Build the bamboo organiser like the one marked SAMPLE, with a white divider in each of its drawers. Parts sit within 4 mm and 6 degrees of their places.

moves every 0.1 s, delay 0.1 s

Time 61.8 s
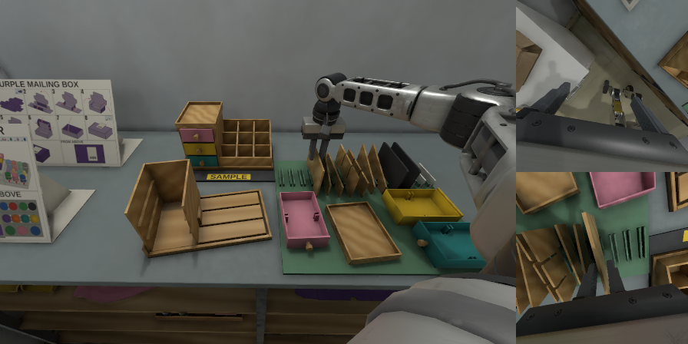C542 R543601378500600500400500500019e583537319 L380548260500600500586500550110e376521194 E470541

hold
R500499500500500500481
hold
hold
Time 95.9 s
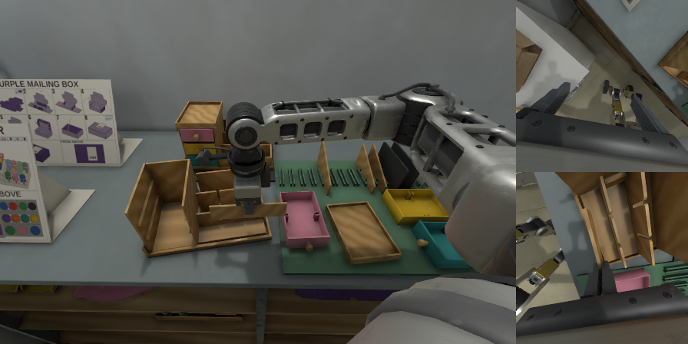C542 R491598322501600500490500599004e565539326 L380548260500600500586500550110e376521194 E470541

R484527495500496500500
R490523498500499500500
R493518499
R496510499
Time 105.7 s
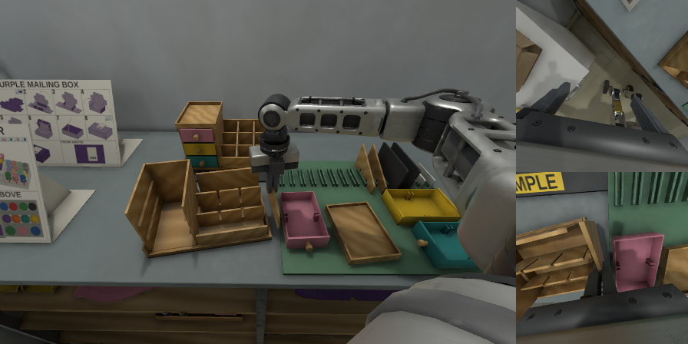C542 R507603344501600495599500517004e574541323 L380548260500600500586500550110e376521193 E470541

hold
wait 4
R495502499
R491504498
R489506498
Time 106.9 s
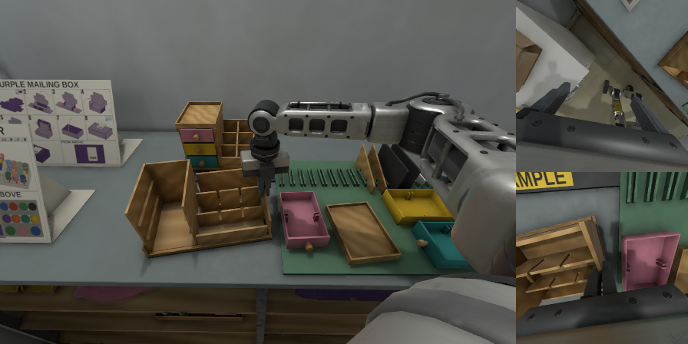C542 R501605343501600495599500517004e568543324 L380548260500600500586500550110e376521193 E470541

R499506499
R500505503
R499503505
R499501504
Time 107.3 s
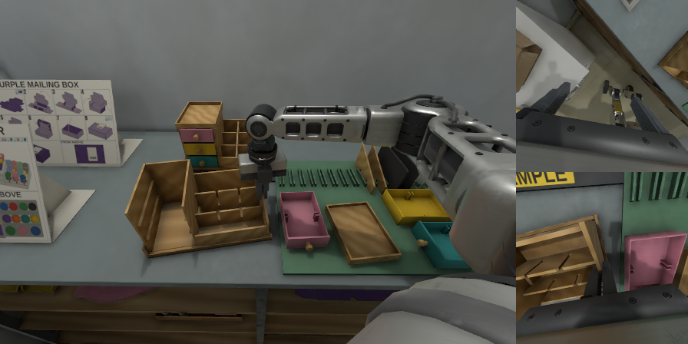C542 R501607344501600495599500517004e568543324 L380548260500600500586500550110e376521194 E470541

R499501502
R500503501502500501500
R500504500504500501500
R500504499504500501500
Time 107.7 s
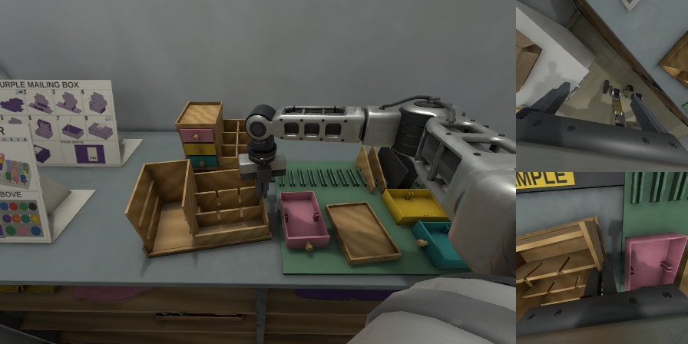C542 R501608344501600496599500517004e568544324 L380548260500600500586500550110e376521194 E470541

R501504498504500501500
hold
hold
R500501500
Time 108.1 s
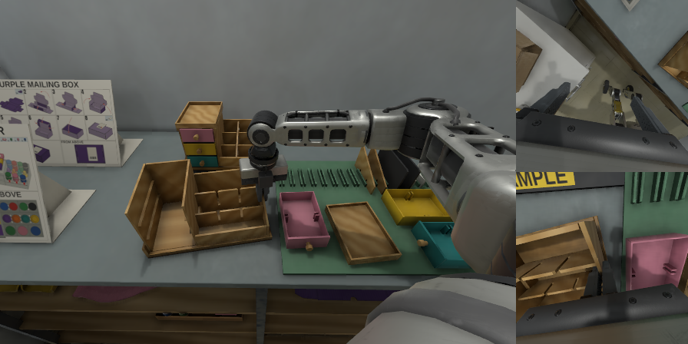C542 R501610343500600500599500517004e569544324 L380548260500600500586500550110e376521193 E470541

hold
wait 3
R500500500500500500512
hold
hold
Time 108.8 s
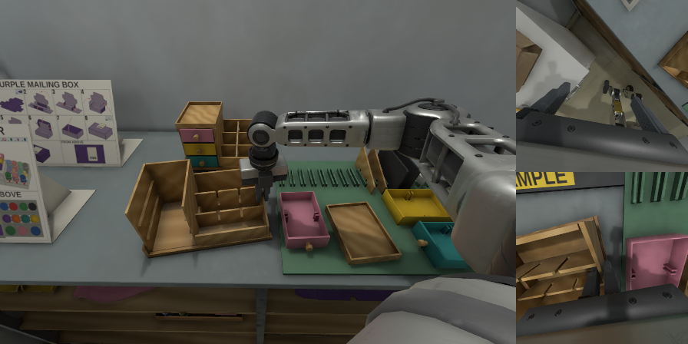C542 R501610343500600500599500517016e569544324 L380548260500600500586500550110e376521193 E470541

hold
R500494500
R500484500
R500476500
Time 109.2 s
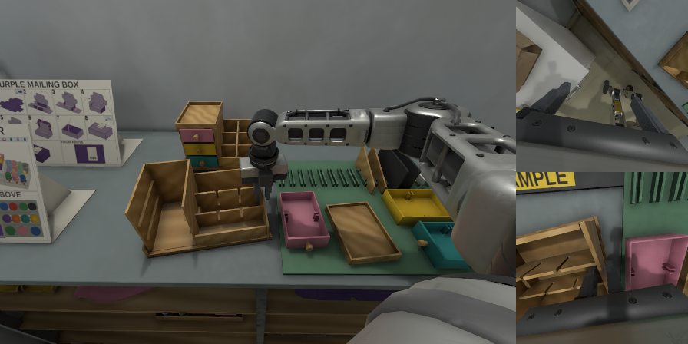C542 R501607343500600500599500517016e570543324 L380548260500600500586500550110e376521193 E470541

R500472500
R504476502
R511483505
R522489510500500499503e515491495
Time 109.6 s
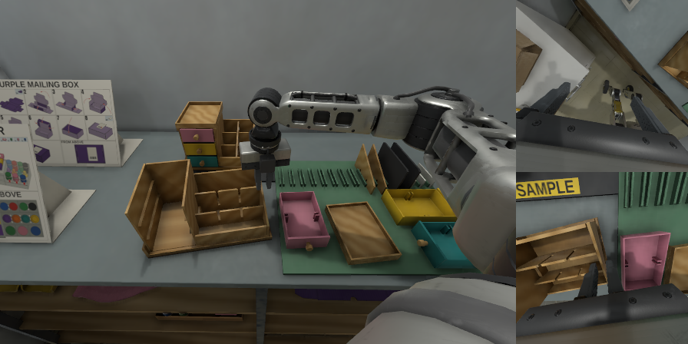C542 R503597344500600500599500517016e572540323 L380548260500600500586500550110e376521194 E470541

R533490516e523490491
R544489521500502500500e528492487
R551489524500504500500e532492483
R555491526500506500500
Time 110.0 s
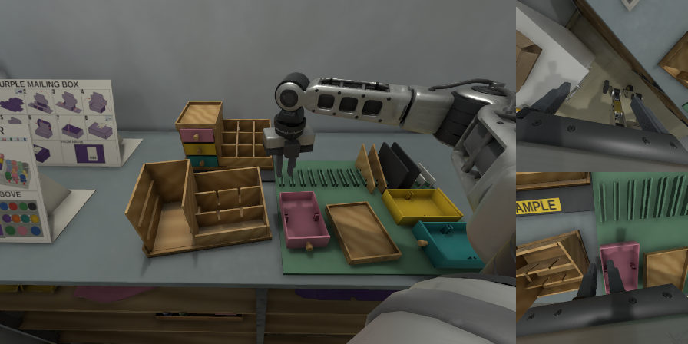C542 R521592353500600500599500514019e584535318 L380548260500600500586500550110e376521193 E470541

R556492526500508500500
R557493525500509500500
R558495523500508500500
R559497521500505500500
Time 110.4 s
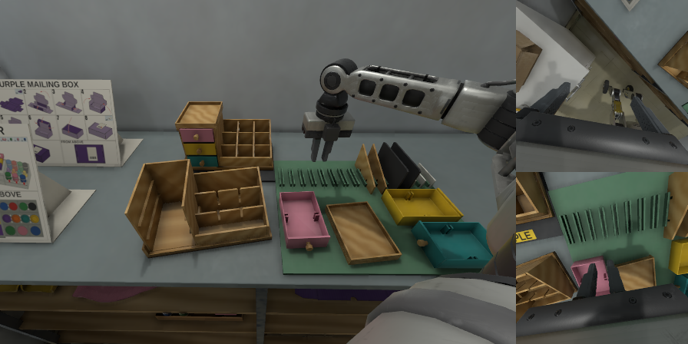C542 R546589364499600500600501502019e594534311 L380548260500600500586500550110e376521193 E470541

R559500519
R558504519
R557510519500500499500
R551517517
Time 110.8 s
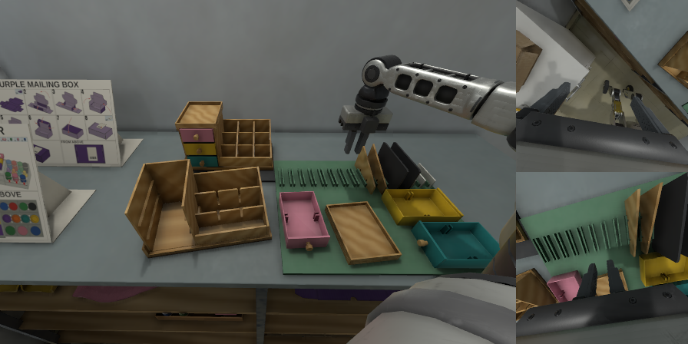C542 R572590373499600500600501500019e599534306 L380548260500600500586500550110e376521194 E470541

R542521516
R530520514
R519516511
R510510506
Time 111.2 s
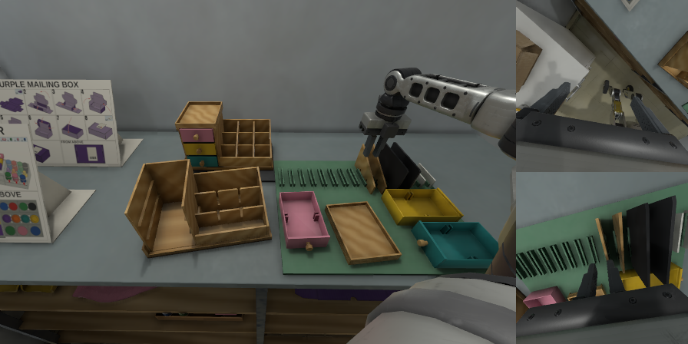C542 R586599379500600500600500500019e597536308 L380548260500600500586500550110e376521193 E470541

hold
hold
hold
hold
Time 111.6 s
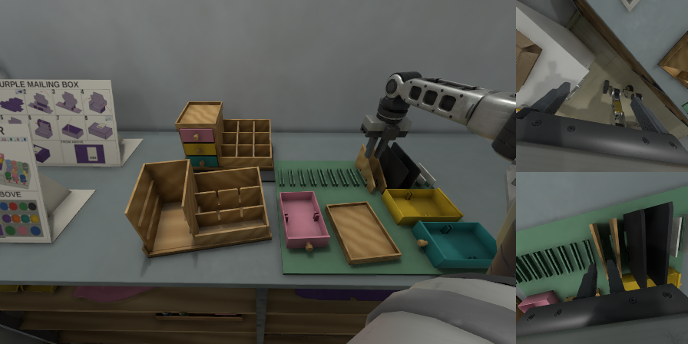C542 R587600379500600500600500500019e596536309 L380548260500600500586500550110e376521194 E470541

hold
R500508501
R500516501500500499500e497500503
R499521500
R499521500
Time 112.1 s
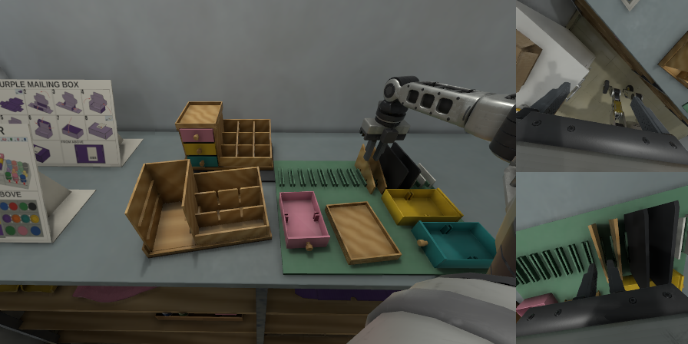C542 R587604380501600500600499500019e595536309 L380548260500600500586500550110e376521194 E470541

R500520500
R501515501
R500508500
hold
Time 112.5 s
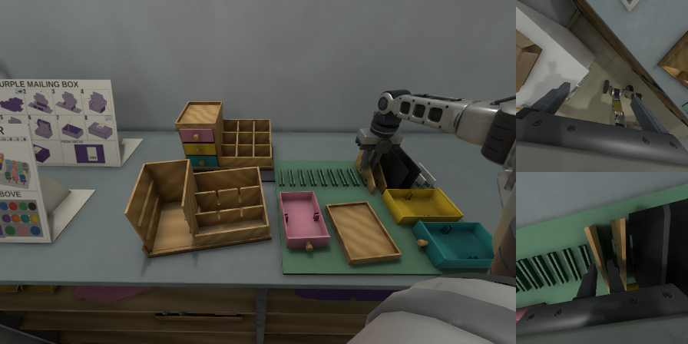C542 R587611380501600500600499500019e594538310 L380548260500600500586500550110e376521194 E470541

hold
hold
R500500500500501500481
hold
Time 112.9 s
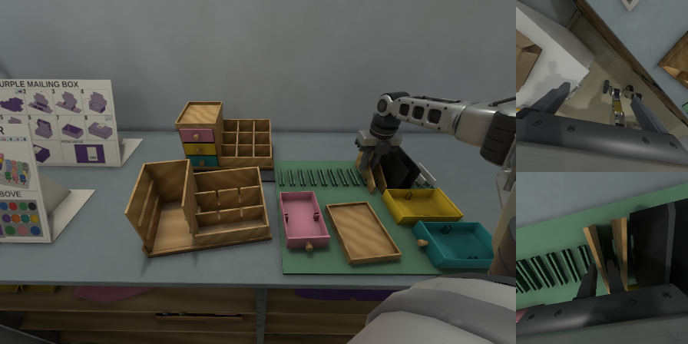C542 R587612380501600500600499500008e594539310 L380548260500600500586500550110e376521194 E470541

R500500500500500500500
hold
R500496500
R500488500
R500478500
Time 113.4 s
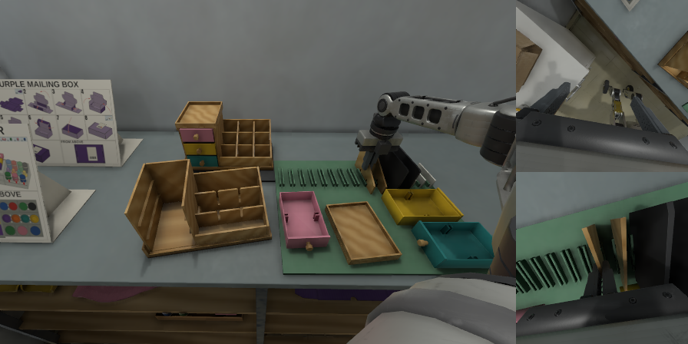C542 R587611380501600500600499500004e595538310 L380548260500600500586500550110e376521193 E470541

R500471500
R500471500
R500478500
R500487500
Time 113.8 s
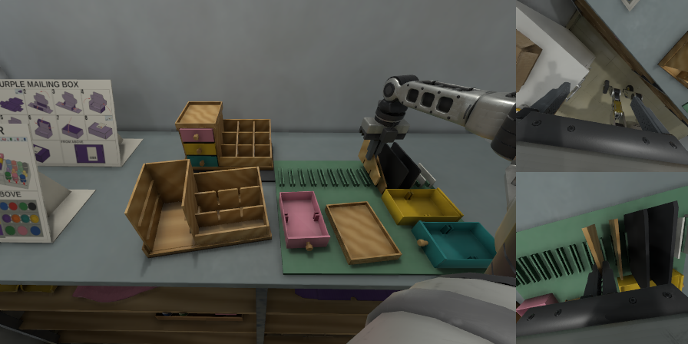C542 R587600380501600500600499500004e596535309 L380548260500600500586500550110e376521194 E470541

R500495500
hold
hold
hold
hold
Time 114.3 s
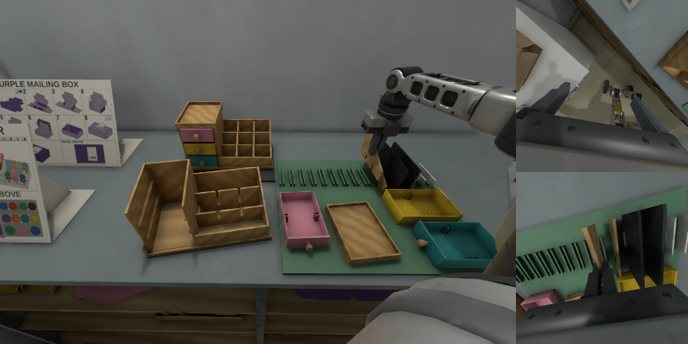C542 R587597380501600500600499500004e596535309 L380548260500600500586500550110e376521194 E470541

R490495496
R478490491
R465484487
R456480483
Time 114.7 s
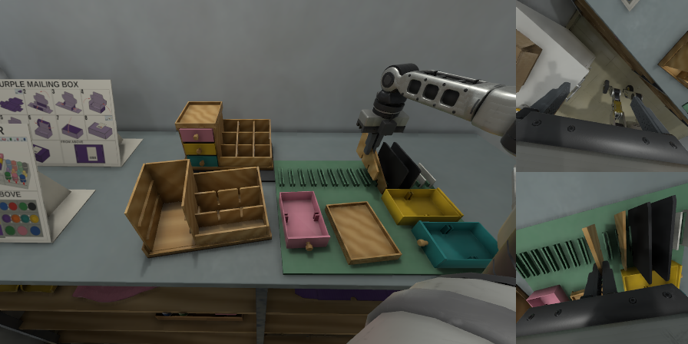C542 R581594377501600500600499500004e597534308 L380548260500600500586500550110e376521194 E470541

R449477480
R446476478
R445476477
R445477477e490495511
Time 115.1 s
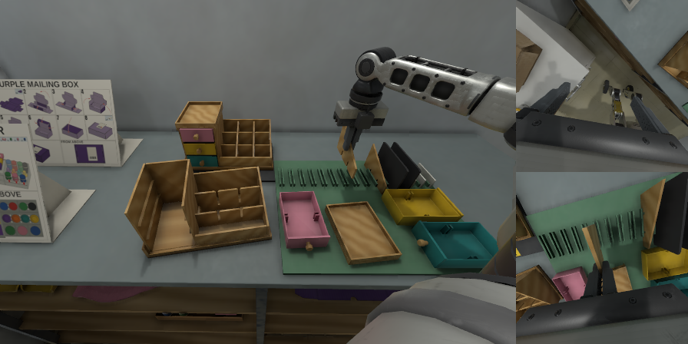C542 R555582366501600500600499500004e597533308 L380548260500600500586500550110e376521194 E470541

R445478477e485494514
R445478476e482495516
R446479475500499500500e478497517
R446480474500498500500e474496518
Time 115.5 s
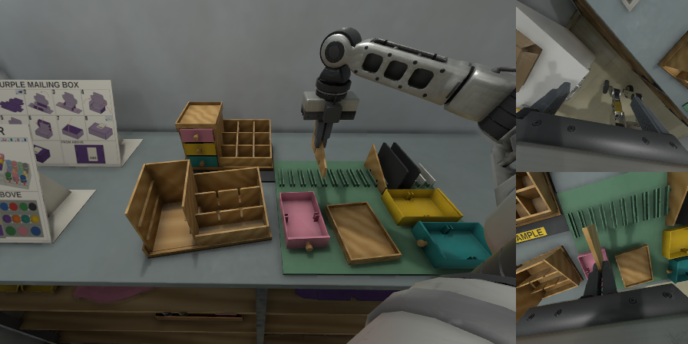C542 R534574357501600500600499500004e591531313 L380548260500600500586500550110e376521193 E470541

R445484472499496501500e470495519
R445488472499494501500e466495519
R444496471500493501500e463497518
R444503472500493501500e459500517
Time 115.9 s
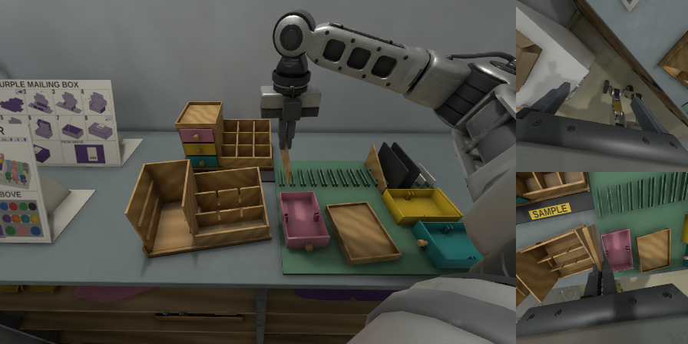C542 R510568345501600500600499507004e578529321 L380548260500600500586500550110e376521194 E470541

R444512475500494501500e455504515
R445519480500495501500e455507512
R451525486e459509508
R458526491500498501500e463509505
